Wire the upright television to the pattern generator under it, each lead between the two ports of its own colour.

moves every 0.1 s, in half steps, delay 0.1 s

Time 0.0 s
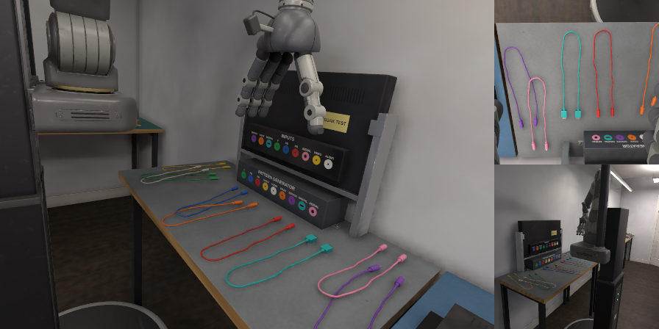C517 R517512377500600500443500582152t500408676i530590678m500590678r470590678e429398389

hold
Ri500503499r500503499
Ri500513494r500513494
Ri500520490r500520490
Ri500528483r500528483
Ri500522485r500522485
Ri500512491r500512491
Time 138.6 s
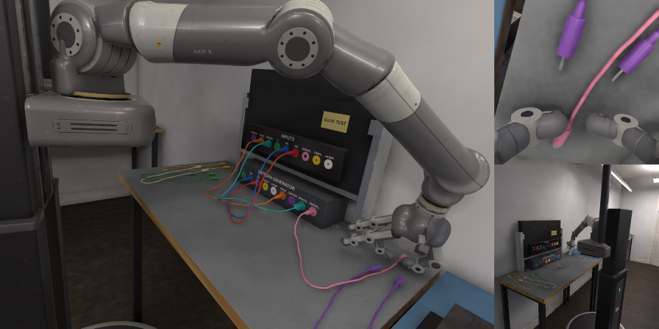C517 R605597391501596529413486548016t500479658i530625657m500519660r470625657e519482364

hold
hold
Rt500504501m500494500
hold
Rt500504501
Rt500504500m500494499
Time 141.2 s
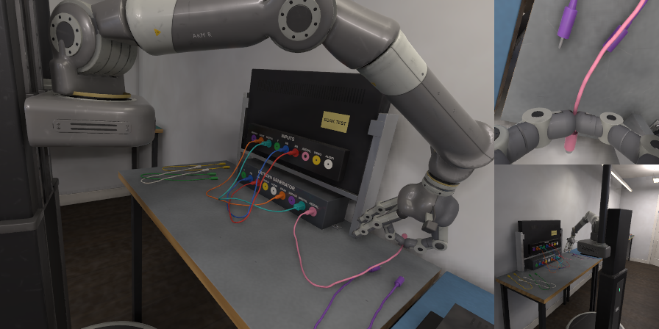C517 R605583391501596529413486548000t500488659i530598675m500506662r470597675e517471363

Ri500498501
Ri500498500
Ri500499500
Ri500499500
R499500498i500499501
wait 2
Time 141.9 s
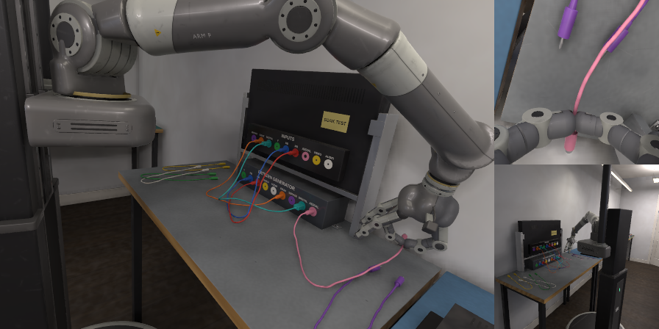C517 R605584391501596529413486548000t500488659i530596676m500506662r470594677e517471363

Ri500499500
R496496500
R478480498500502500500
R460462494
R439442493503504501500t500513492m500479486
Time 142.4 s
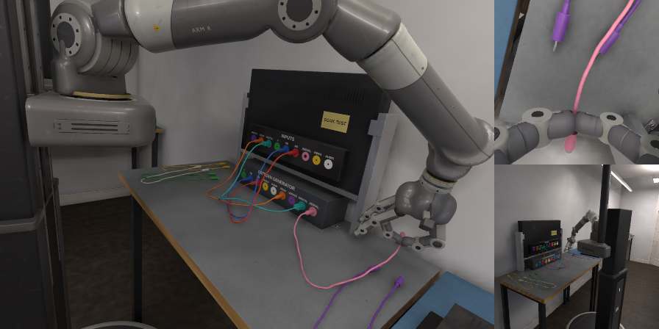C517 R602581390501596529414486548000t500488659i530594677m500506662r470594677e516468361

R424432492502504503500t500512492m500481487
R419426490501504502500t500514491m500478484r500501499
R417426491501504502500t500516489m500475481
R414428497502506503500t500518488m500472478
R414432506501506506500t500520486m500469475
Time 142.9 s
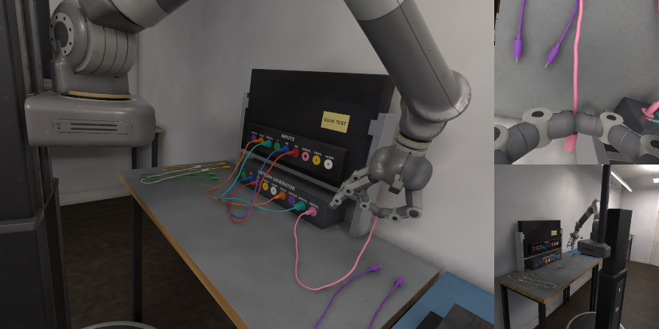C517 R578560388503595530416486553000t500488659i530594676m500506662r470595676e498436353

R411440522503506505500t500522484m500466471
R410448536503508505500t500522483m500465470
R413462553503510505500
R419476568503510505500
R425488580503510505500
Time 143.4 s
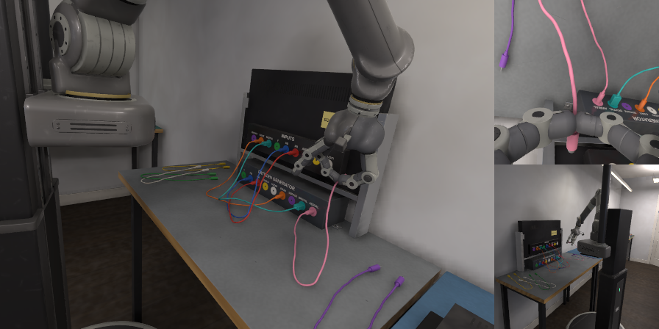C517 R554548400502595532422482560000t500488659i530594676m500506662r470595676e482417357

R433496585503512505500
R438496589503512505500
R441494592502510503500
R446488596502510503500
R453486597504510503500
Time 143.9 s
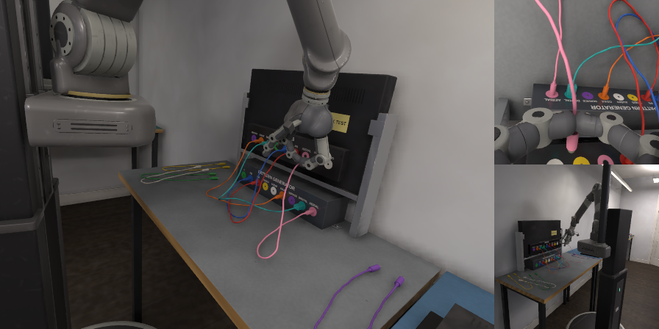C517 R539546422503594533429479567000t500488659i530594676m500506662r470595676e477410366

R470496590504510503500
R486508578502508503500
R508524555
R522532531e538524520
R516522512e524516510
